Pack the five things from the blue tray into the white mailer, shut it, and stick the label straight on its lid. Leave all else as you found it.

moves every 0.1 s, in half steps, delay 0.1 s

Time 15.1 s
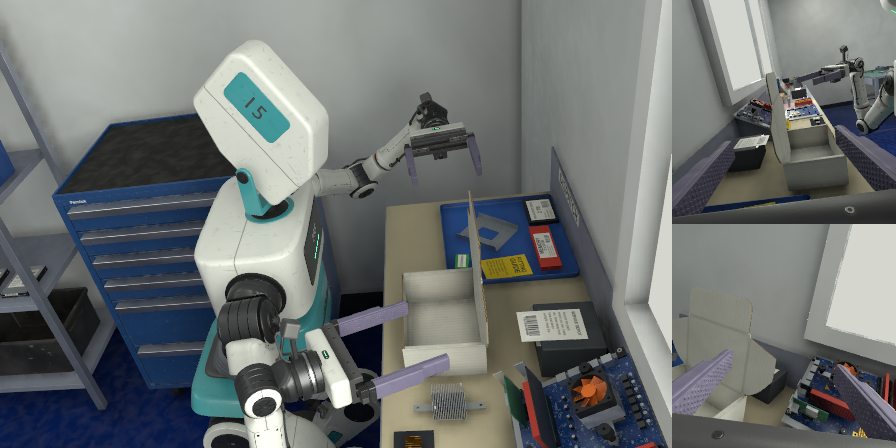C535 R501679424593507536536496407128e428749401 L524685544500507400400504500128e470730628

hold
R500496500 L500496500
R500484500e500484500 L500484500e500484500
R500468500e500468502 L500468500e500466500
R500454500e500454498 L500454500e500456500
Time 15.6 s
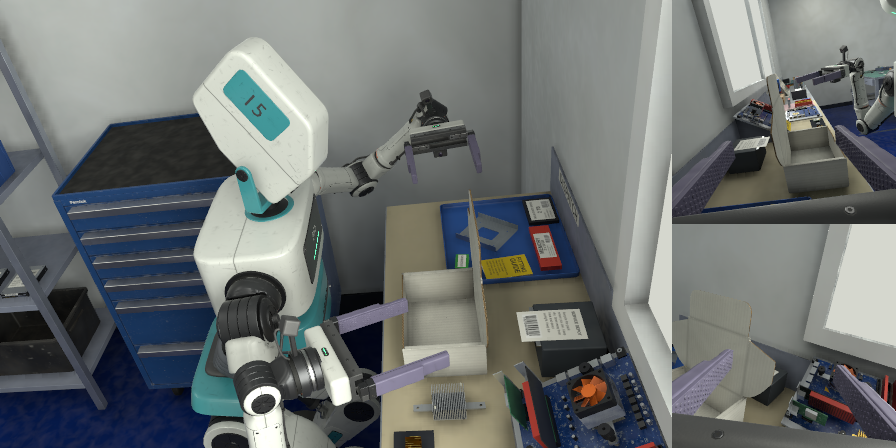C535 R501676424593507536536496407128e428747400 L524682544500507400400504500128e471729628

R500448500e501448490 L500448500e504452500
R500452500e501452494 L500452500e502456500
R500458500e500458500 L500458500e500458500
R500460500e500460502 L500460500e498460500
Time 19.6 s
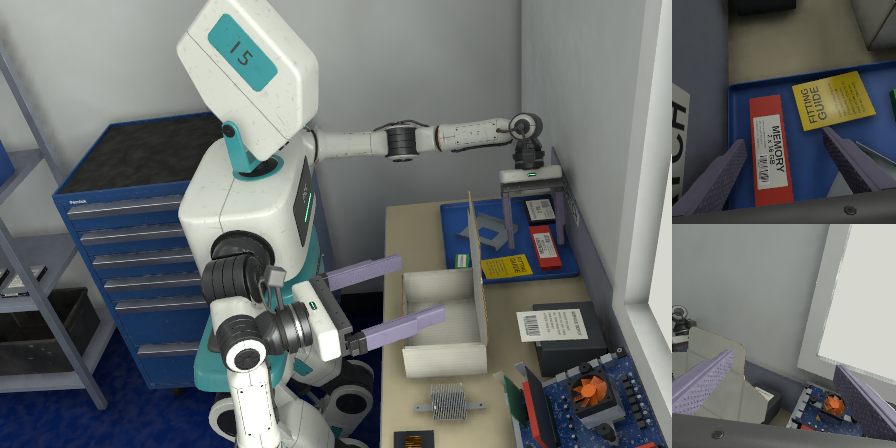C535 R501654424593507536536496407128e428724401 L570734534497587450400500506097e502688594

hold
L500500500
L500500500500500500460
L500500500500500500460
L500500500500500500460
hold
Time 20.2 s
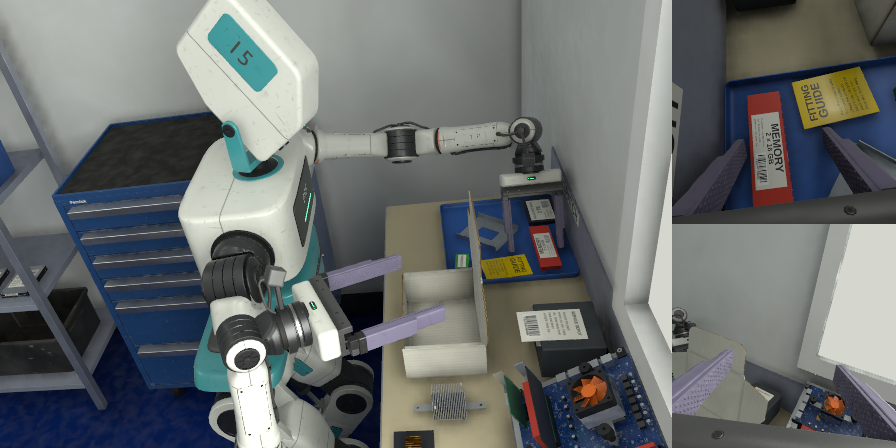C535 R501654424593507536536496407128e428724401 L570735534497587450400500506092e502688594

L500500500500500500460
L500500500500500500473
hold
hold
hold
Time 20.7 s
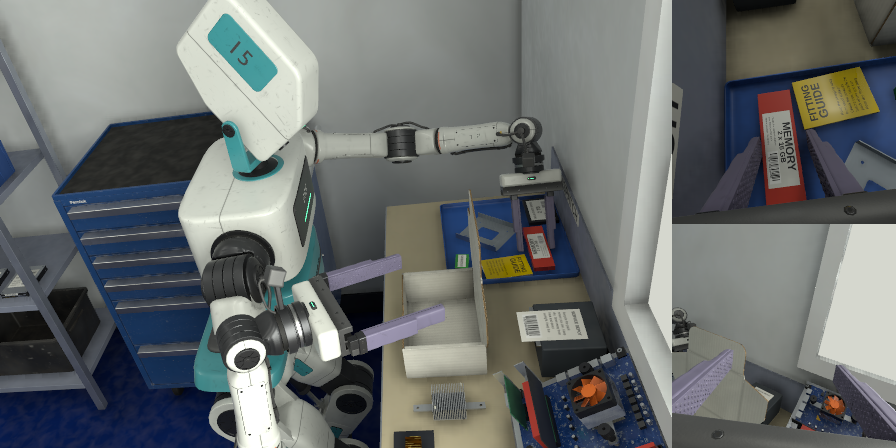C535 R501654424593507536536496407128e428724401 L570735534497587450400500506057e502688594

hold
hold
hold
hold
hold
L500500500500500500496
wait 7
L500472500
L494442501
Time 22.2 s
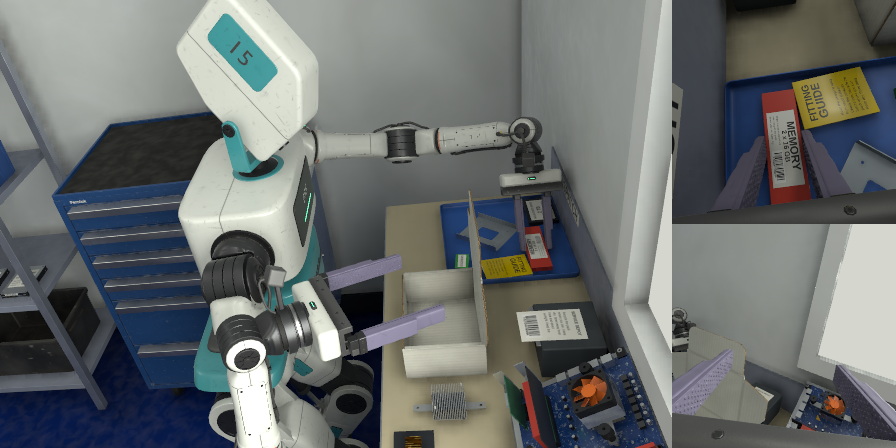C535 R501654424593507536536496407128e428724401 L570735534497587450400500506045e502687594

L471430509
L442436516
L419454523e468522567
L405474526
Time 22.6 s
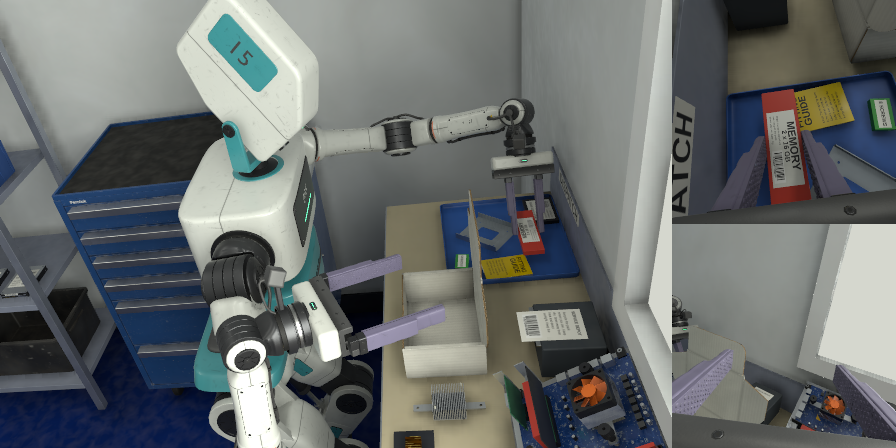C535 R501654424593507536536496407128e428724401 L564722536498587450400501505045e500686601

L399486523
L397490519
L397490507
L398488493
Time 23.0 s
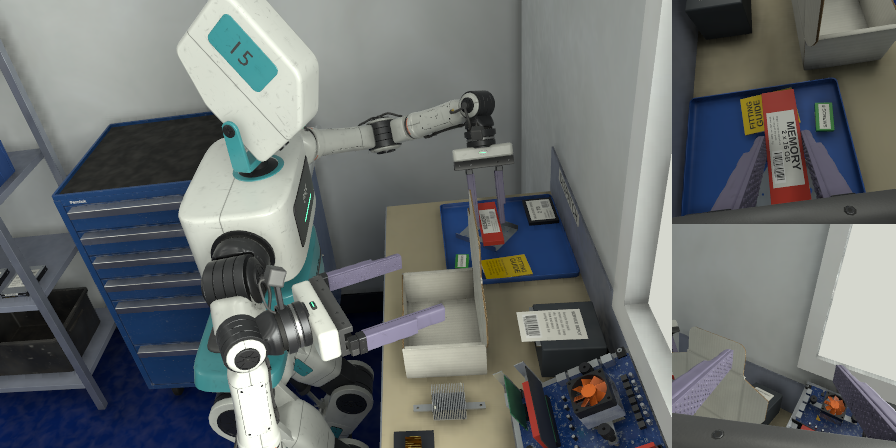C535 R501654424593507536536496407128e428724401 L540717541499587450400501505045e488692619

L405484471
L413482450
L427482430
L441482415500502502500
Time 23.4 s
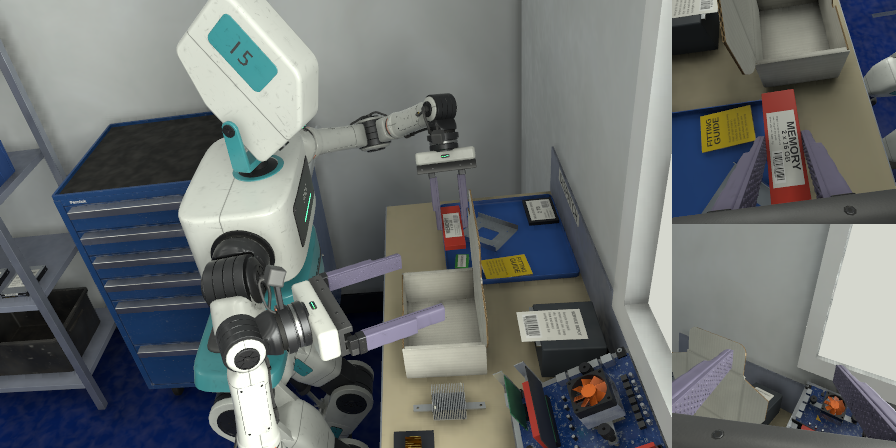C535 R501654424593507536536496407128e428724401 L520714533498587450400501505045e487693620

L454484406
L467488402
L477494399
L485498398
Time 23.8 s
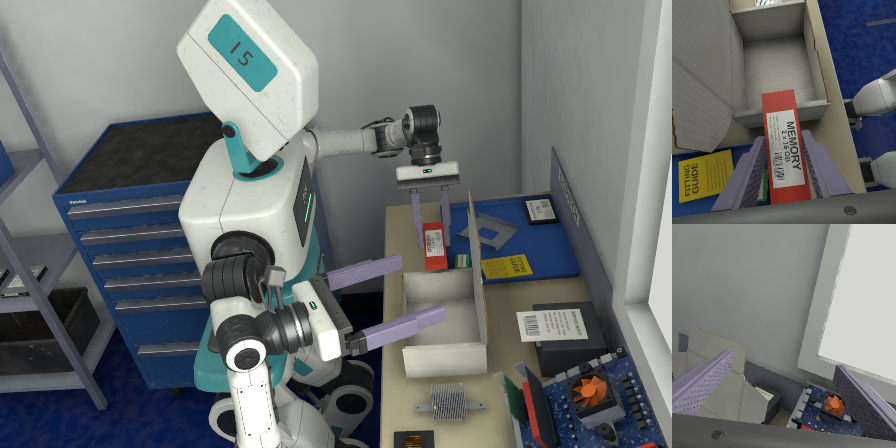C535 R501654424593507536536496407128e428724401 L512711516497587451400500506045e494693609

L491500396
L497502397498500500500
L501502401e520498412
L502502408
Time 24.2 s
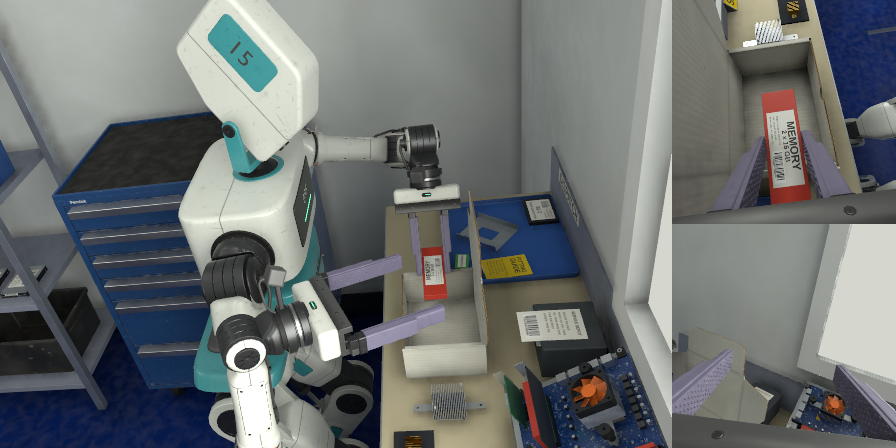C535 R501654424593507536536496407128e428724401 L509711490497587451400500506045e503691585

L502502430
L501502458
L502500482
hold
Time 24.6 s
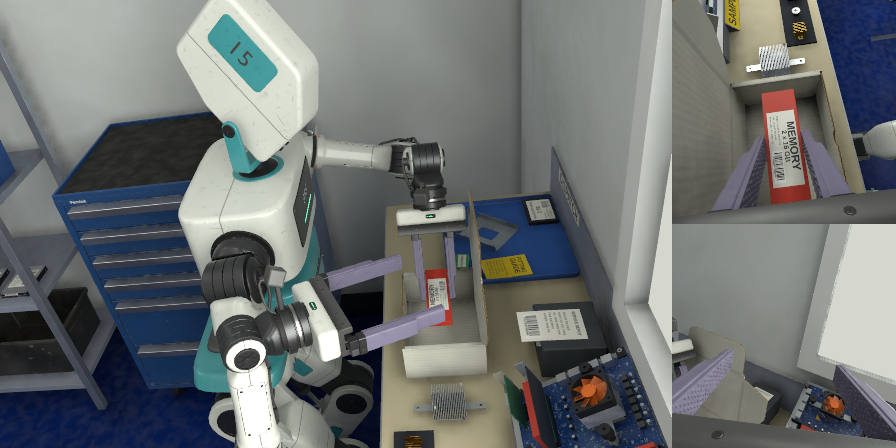C535 R501654424593507536536496407128e428724401 L509712477497587450400500506045e504690576

hold
L500500500
L500502500
L500520500
L500540502
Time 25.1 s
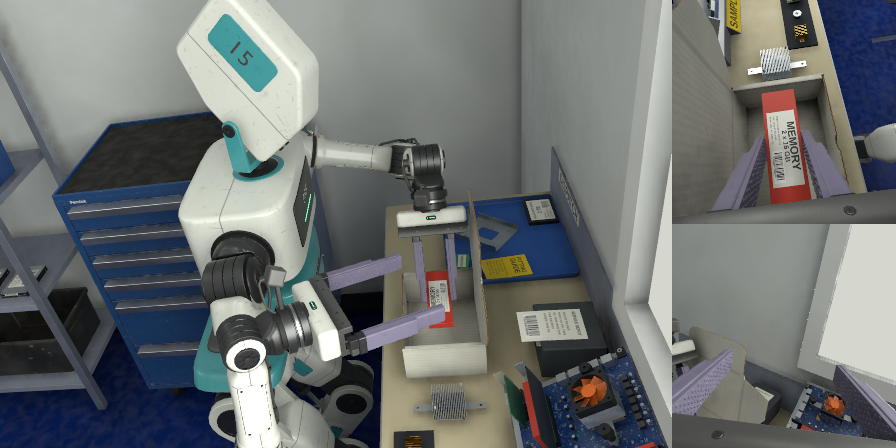C535 R501654424593507536536496407128e428724401 L510712477497587450400500506045e504690576

L500558502
L500568500
L500570500
L500560500
